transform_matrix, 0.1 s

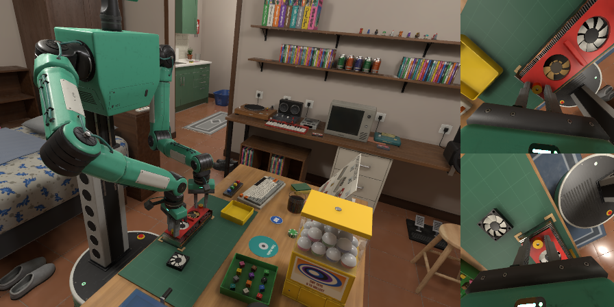R 458 -154 65, -1 0 -100, -93 37 1, 30. L 457 40 66, 1 1 -100, -83 -56 -1, 30. Camera 963 -807 773, -38 83 -41, 89 45 8
right matrix: -0.365 -0.931 -0.010 0.458 -0.931 0.365 -0.004 -0.154 0.007 0.007 -1.000 0.065; gripper: 0.030
left matrix: 0.560 -0.828 0.011 0.457 -0.828 -0.560 0.008 0.040 -0.001 -0.013 -1.000 0.066; gripper: 0.030

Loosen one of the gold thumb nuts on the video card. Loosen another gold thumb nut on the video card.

right matrix: -0.694 -0.720 -0.014 0.457 -0.720 0.694 -0.008 -0.153 0.015 0.004 -1.000 0.065
left matrix: 0.201 -0.980 0.012 0.456 -0.980 -0.201 0.005 0.040 -0.002 -0.013 -1.000 0.067
